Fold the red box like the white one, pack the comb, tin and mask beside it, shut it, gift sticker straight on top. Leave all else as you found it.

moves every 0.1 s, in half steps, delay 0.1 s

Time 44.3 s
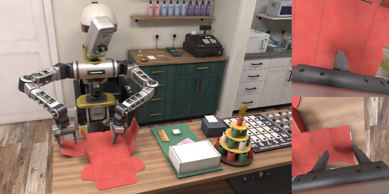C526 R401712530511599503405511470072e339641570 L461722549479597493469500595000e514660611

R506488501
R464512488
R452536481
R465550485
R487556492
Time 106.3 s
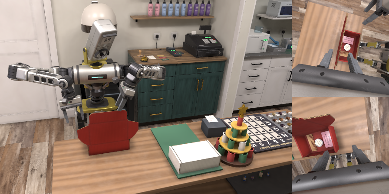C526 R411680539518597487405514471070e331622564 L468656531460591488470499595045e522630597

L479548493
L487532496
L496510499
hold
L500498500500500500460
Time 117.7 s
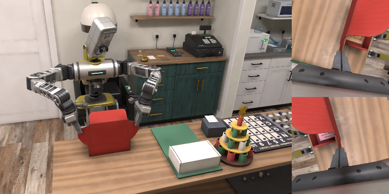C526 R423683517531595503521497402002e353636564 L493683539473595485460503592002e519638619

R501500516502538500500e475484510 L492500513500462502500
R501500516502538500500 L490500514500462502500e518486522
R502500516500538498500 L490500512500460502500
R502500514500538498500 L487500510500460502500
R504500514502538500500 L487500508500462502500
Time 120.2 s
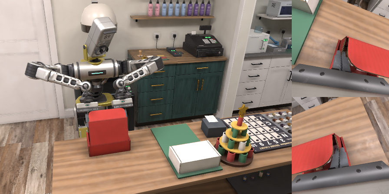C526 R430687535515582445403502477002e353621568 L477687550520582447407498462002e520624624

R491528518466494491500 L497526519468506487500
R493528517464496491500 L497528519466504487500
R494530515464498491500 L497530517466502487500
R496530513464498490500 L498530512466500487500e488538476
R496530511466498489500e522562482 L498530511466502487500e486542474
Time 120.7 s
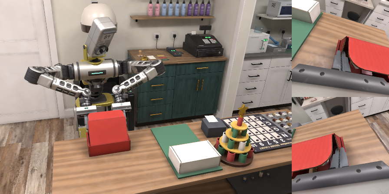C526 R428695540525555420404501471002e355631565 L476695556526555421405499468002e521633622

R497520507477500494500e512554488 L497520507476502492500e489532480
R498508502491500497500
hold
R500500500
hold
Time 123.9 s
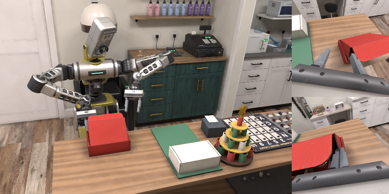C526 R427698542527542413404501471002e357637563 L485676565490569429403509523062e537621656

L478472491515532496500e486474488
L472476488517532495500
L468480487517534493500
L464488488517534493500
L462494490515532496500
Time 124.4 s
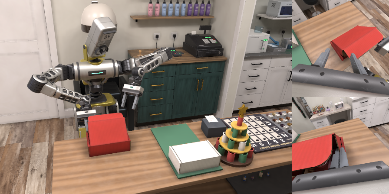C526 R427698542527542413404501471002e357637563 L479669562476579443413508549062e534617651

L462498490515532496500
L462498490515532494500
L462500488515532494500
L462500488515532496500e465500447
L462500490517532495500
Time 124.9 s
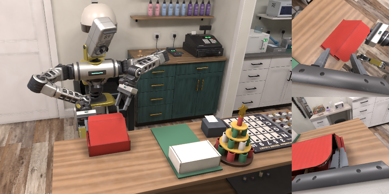C526 R427698542527542413404501471002e357637563 L469668559466587465432503574062e527618638

L462500490515532494500
L464500490515532494500
L464500490515532496500
L464500490515532496500
L464504490515530494500
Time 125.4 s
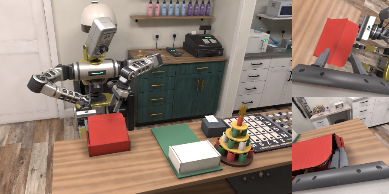C526 R427698542527542413404501471002e357637563 L458668556463593493461492592062e513620620

L466524489511524494500
L468546489508516497500e460520466
L480554491e478520477
R500500500500500500518 L491550495e496520488
L500546500e505520493
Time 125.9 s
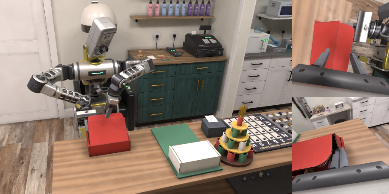C526 R427698542527542413404501471002e357637563 L450676553466594506475485596062e504624613

L502546500e508520497
L502532500500500500500e504514497
R500500500 L500516500
R495490519506500501500
R484478541512500502500 L500502500
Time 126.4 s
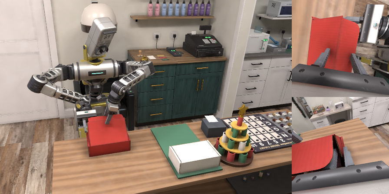C526 R427698542527542413404501471020e357638563 L450685553466594506475485596062e505628612

R455470525511502502500e450470514
R426470491507500503480e399478530
R427478463511490504500e360500548
R449484449517478505500e362516562
R480486440521472505500e399514554
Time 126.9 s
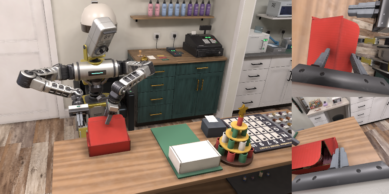C526 R414692543528551419405501468000e336634569 L450685553466594506475485596062e505628612

R504490437523472504500e450498532
R516492435523470506500
R520494436523470506500
R522494436521470507500e523478490
R526494437521470507500e535488480
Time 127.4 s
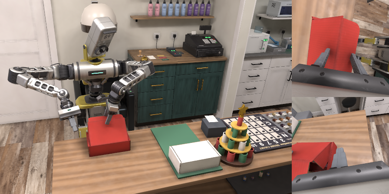C526 R415689525544570443418506443000e325631576 L450685553466594506475485596062e505628612

R536498446523470504500
R547506454523472504500
R560514472523470506500
R569520491523470506500
R571524501521470507500
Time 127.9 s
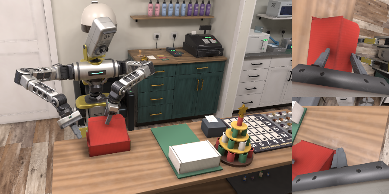C526 R427690513552581473435516425000e343634567 L450685553466594506475485596062e505628612

R572524505521470507500
R572524507523472504500
R570524505521472505500
R566526506519476505500
R562528506515480504500
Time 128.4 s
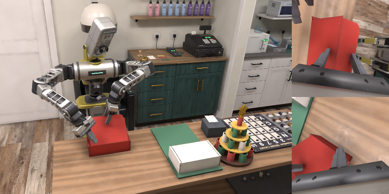C526 R445696514551586502454529416000e364642562 L450685553466594506475485596062e505628612

R557540515511486502500
R549562529e554530512
R537562529e519522505 Le500502498
R517534516
hold
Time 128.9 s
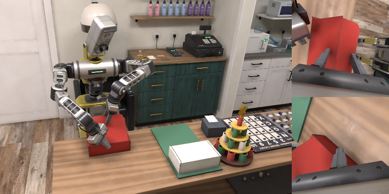C526 R459709520548586515463536414000e384651564 L450685553466594506475485596062e506627612

R499496496500500500500
R498500500
hold
hold
hold
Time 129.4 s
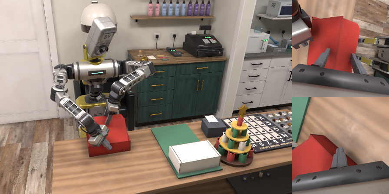C526 R460710521548586515463536414000e384652564 L450685553466594506475485596062e506628612

hold
L502502500
hold
hold
hold
R499500506500502500500 L502504498489498498500
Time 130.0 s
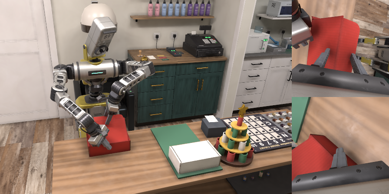C526 R460710521548586515463536414000e384652564 L450685553466594506475485596062e506628612

R496500513 L501508496479496493497
L501510494472492490500
R498500502 L499510494470490491494
R500500502 L499510494470490493500e512470522
L499508494470490493500
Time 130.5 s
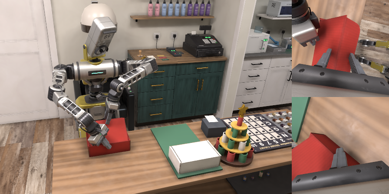C526 R459710522548587514462535415000e381651563 L450688552474595481468510594053e510622617

L499508494472490492500
L499508494474492492495
L499510494474492492500
L499510492474492492496
L500510490474490492500e478468503
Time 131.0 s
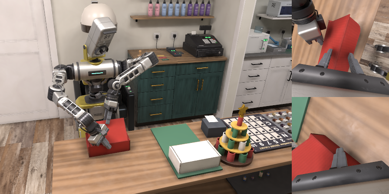C526 R459710522548587514462535415000e381651563 L450689551482589458463533587045e510616620

L502508489474490492494e476472502
L502506489477492494500e484486499
L502506489481494495494e493500495
L503506491487496496500
L500510498493498497497
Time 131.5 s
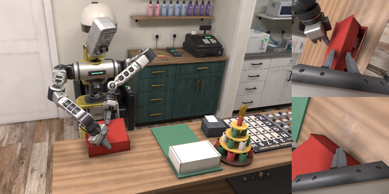C526 R459710522548587514462535415000e381651563 L451690549490580441460552576034e506611620

L500514500496498499500
L499518504496498499500
L499522504
L499526506
L499530508
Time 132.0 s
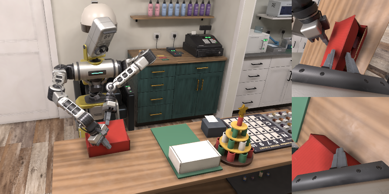C526 R459710522548587514462535415000e381651563 L450693551492577437460555573032e506612619

L498532511
L501524504
L502512500
hold
hold
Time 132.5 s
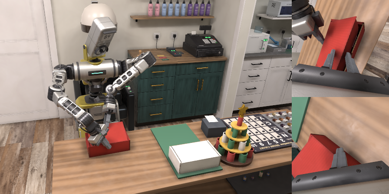C526 R459710522548586514462535415000e381651563 L449698553491577437460555573032e506616618

hold
L493508507515498504500
L486510516530498507514
L485510519534502511500
L489508518532508511514e504504501
L494520513522508509500e503512495
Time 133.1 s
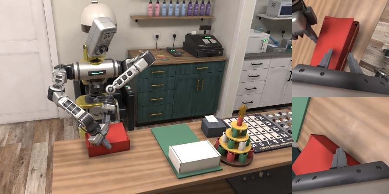C526 R459710522548586515462536415000e381651563 L447700556486588454458537583059e505615618

L495532507
L497544507504500501500
R500496498 L499544506
R501462494 L501528504
R503432491 L500504502502502500500
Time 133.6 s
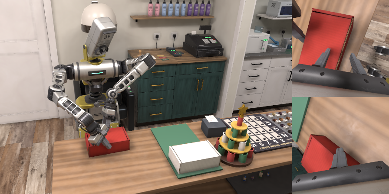C526 R459710522548586515462536415000e381651563 L446707558482590460459530586060e505619615

R501448496 L500472502
R502482498 L500444500
L500452500
R500500500
hold
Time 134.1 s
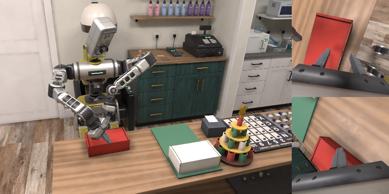C526 R459700521548586515462535415000e382646563 L446700558482590461460529587059e507616618

hold
R487492506491488497510 L532480525497498496500e521476529
R476482514485476492507 L566462548495498493500e546460562
R470476517482470491500 L588460547494498491500
R470480517482468491500e449484496 L598474533494498489500e572502572
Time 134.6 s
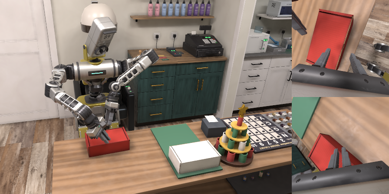C526 R456697523549586514474530408004e373644562 L455694565486590459460533586059e515610628

R472482513482468491500 L608486519494498487500e578530569
R472480515482470491500 L611492513492498485500e576542569
R470478515482470491500 L611494509492498485500e567548568
R470478515482468491500 L610494507492498485472e555544568
R470480515482468491500 L610496507494498487500e549548569
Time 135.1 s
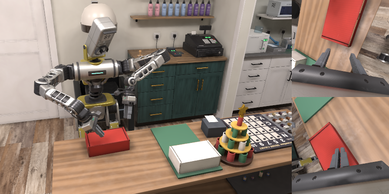C526 R449692527553584514501516401004e362642562 L481691569496588453463543582059e531618644

R470480515482470491500 L610496507494498487500
R470480515483470493500 L610494507492498485500e533542570
R474480514485472492500 L610494507492498485500e527544567
R483488511491482495500 L612494507492498487500
L612494507492498487500
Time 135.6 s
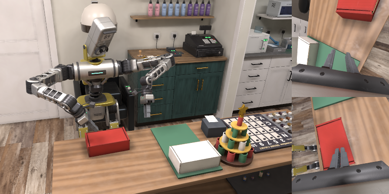C526 R441687531555582515529498404004e351641563 L511690571508584447468553579031e542631663

L610494507492496485500
R500502498500500500500 L610494507494496485500
L610494507494498487500
R500500500 L610494507492498487500
L609494509492498485500
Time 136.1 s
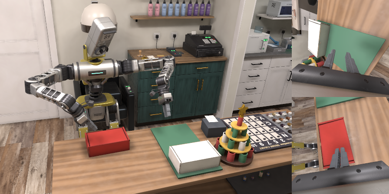C526 R440687531555582516532497405004e350641564 L542688573519579441473562574031e544638676

L609494511492498485500
L607498522492498487500
L603502534492498487500
L595508550492498485500
L587514561492498485500
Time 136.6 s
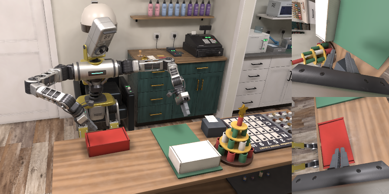C526 R440686531555582516532497405004e350641564 L571687578529571436481570569031e544644685

L578518571492498487500
L573520578492498487500
L569522580494498491500
L565524581
L565526581500500498500e482524537
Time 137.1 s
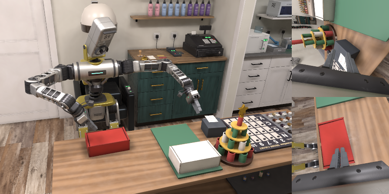C526 R440686531555582516532497405004e350641564 L592692598538563432488576563031e540652700

L561522575e484526529
L538514547e492516513
Le497504505
hold
hold
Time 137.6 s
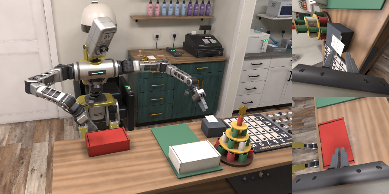C526 R440686531555582516532497405004e350641564 L604697613538562432489577563031e537656706

L500500500
hold
L505506493
L517518481
L524526472500502500500
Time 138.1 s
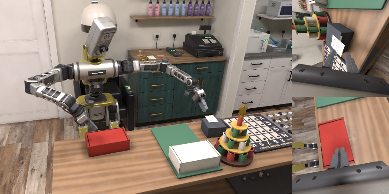C526 R440686531555582516532497405004e350641564 L605698612539562432489577563031e538656705

L523530468
L520528471
L516522473
L512510484e506494475
L505490495
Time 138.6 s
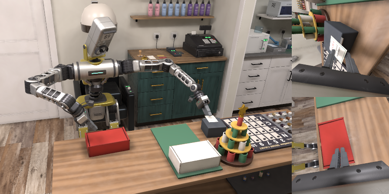C526 R440687531555582516532497405004e350641564 L610705604538562431489577564031e543649692

L500480502
hold
hold
hold
L500500500500500500468
hold
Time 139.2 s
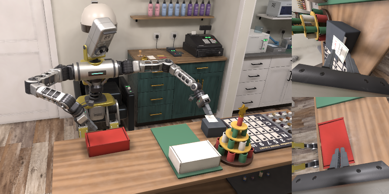C526 R440686531555582516532497405004e350642564 L611702604538562431489577563031e542650693

hold
hold
hold
hold
L500486498
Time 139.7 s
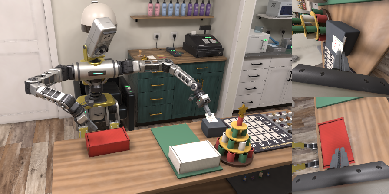C526 R440686531555582516532497405004e350642564 L611702604538562431489577563000e542650693

L498468498
L488442498
R500500500 L473424498
L448440476
L427472451
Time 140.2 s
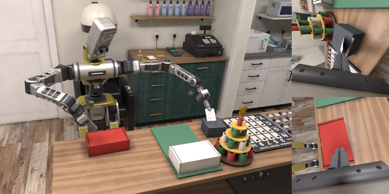C526 R440686531555582516532497405004e351642564 L606689603538562431489577563000e541652698

L417492438
L415498435498500500500
L413500435498498500500
L415498435498496500500
L415498436496496501500
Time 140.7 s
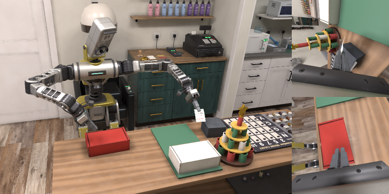C526 R440686531555582516532497405004e351642564 L586687588539562431489577563000e542649694

L415500436496496501500
L415500435496496501500
L417498434498496500500
L417498436498496500500
L415498436498496500500
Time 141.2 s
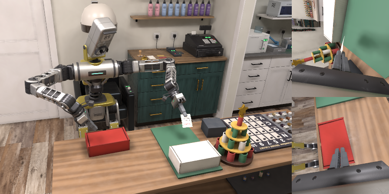C526 R440687531555582516532497405004e351642564 L561686569542560431487579560000e544642675

L413498439496496499500
L412500443
L407502452498496500500e483482418
L401502463498496500500e477482419
L397502478498496500500
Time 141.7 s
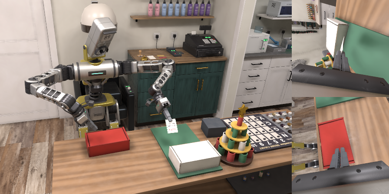C526 R440686531555582516532497405004e351642564 L539686555544558432485580558000e542639657

L395504488498496500500
L396504492496496499500
L394504495e460494425
L394504495498498500500e451492423
L394504495498496500500e445496422
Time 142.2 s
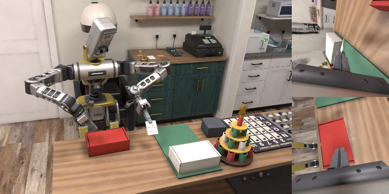C526 R440686531555582516532497405004e351642564 L510687551547556431484582555000e534637637

L394506495498496500500e435500421
L396504494498496498500
L396506494498496498500e422498429
L394504495498496500500e415496435
L394504495498496500500e412504441
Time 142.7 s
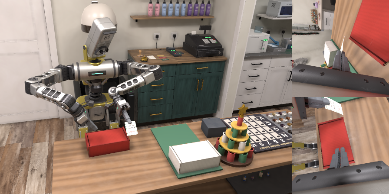C526 R440687531555582516532497405004e351642564 L482688549550554432483583553000e516636617

L394504495
L394506495498498500500
L402506495
L439502498
L480500499
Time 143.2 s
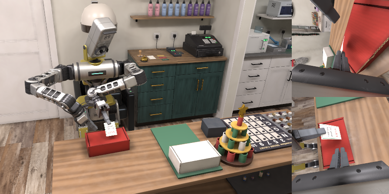C526 R440687531555582516532497405004e351642564 L453690548552553433481584551000e491640603

hold
hold
R524516508 L501528494
R549532517 L504552489
R560542521 L503550495e489520496
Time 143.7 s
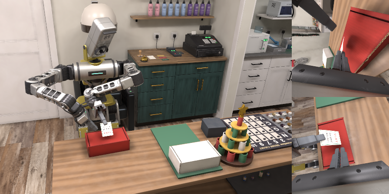C526 R443689532555582516532497405004e354643563 L451694547552553433481584551000e488643602

R556544520 L500532502e491510497
R547550517 L497524507e498514498
R538554512 L499524506
R522550509 L499516504
R507538503
